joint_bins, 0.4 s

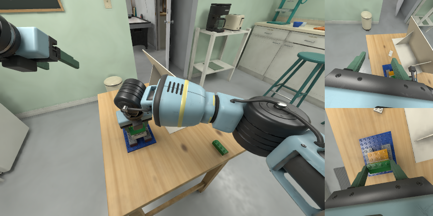R joints 120 -6 -89 76 -108 81 55, 534 142 88, 27 13 -95, 47 -88 1, 63. L joints 137 66 -70 125 -110 93 63, 530 323 343, 73 10 -67, 14 -99 1, 74. Torso joints 311. Base. Camera 227 8 478, 74 7 -67, 9 -100 0

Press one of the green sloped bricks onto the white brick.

126 130 127 129 126 125 128 124 128 128 128 128 128 128 128 171 128 128 128 128
